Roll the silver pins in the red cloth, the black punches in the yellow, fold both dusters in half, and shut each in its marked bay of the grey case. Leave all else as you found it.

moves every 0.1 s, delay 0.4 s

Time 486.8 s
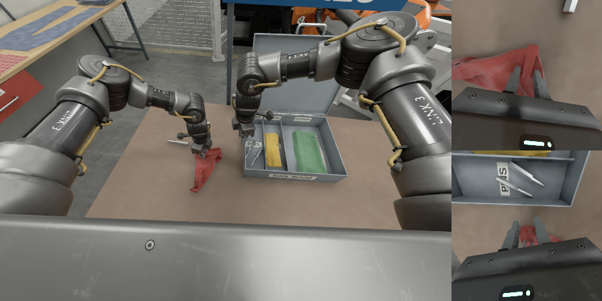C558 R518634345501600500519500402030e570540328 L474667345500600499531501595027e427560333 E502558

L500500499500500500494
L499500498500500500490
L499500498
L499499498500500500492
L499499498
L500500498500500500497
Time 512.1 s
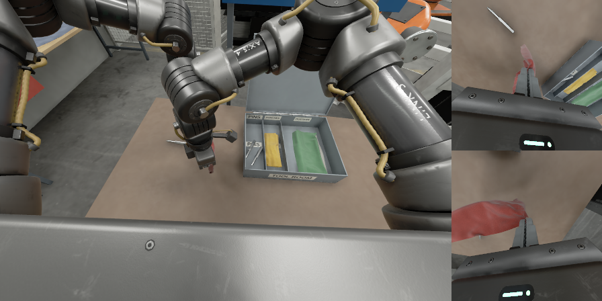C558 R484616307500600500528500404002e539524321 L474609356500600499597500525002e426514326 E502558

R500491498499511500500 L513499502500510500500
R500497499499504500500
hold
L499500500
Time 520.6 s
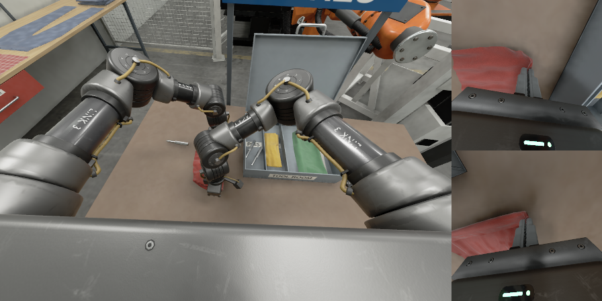C558 R493664300500600500487500401002e540565324 L501664353513599498598487488002e446558332 E502558

hold
hold
hold
R502497499501500504500 L502498500500500499500
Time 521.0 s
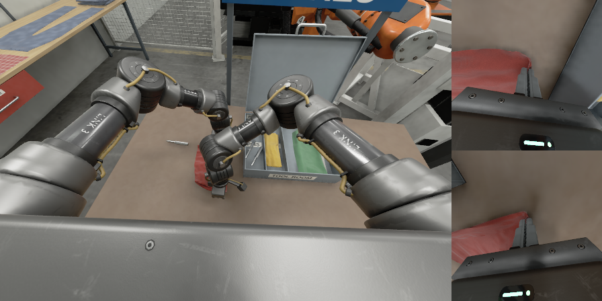C558 R496667300500600500487500401002e542567324 L503667353514599498598486488002e448561332 E502558

R503495499501500509500 L504495499500500498500
R504494499501500511500 L505494499500501497500
R504495499501500511500 L505495499500501496500
R504496499501500512500 L505497499499500496500
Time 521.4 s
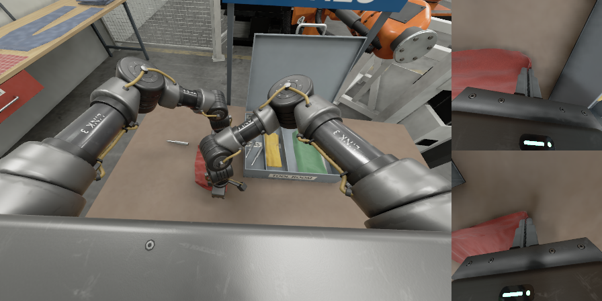C558 R496667300498600501487501401002e543567324 L503667353515599498598485488002e447561332 E502558

R504498499501500512500 L505498499499500496500
R505500499501500512500 L505499499500500497500
R506501499501500512500 L505500499500500497500
R505501499501500512500 L505502499500500497500
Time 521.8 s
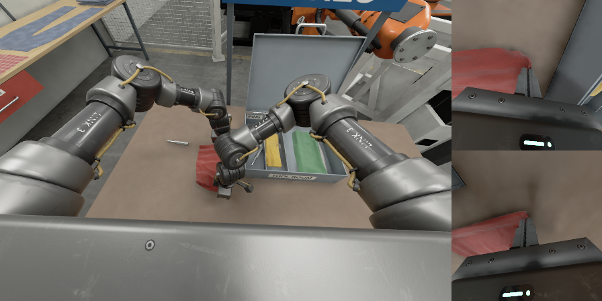C558 R497664299482598503487500401002e557568326 L505665352520598498597480488002e445560332 E502558

R504502499502500511518 L504502499499500497518
R503501499501500507500 L503501500
L501500500
R500500500500500501500
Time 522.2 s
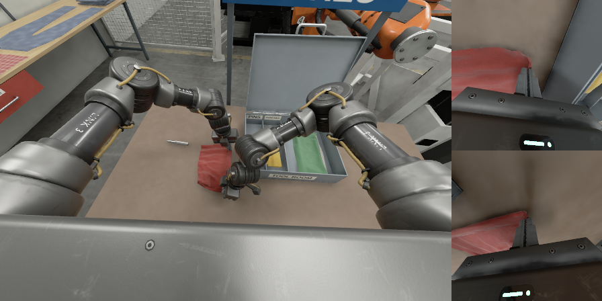C558 R499665299466594504488500401002e573574325 L507665352524597497596476488002e444561332 E502558

hold
hold
hold
hold
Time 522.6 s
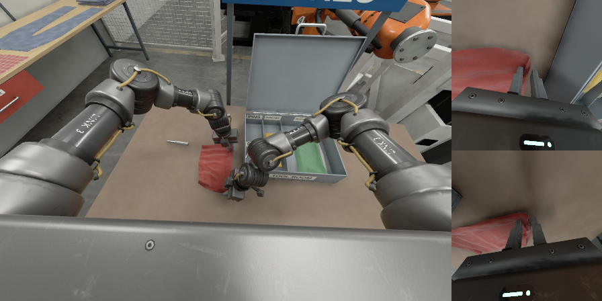C558 R500665299460591505488500401020e580578323 L508665352525597497596474488020e443562332 E502558

R501493500e498491503 L499493500
R503487499 L499486500
R504484499 L499482500
R505484499500500500503 L499483499500500500503
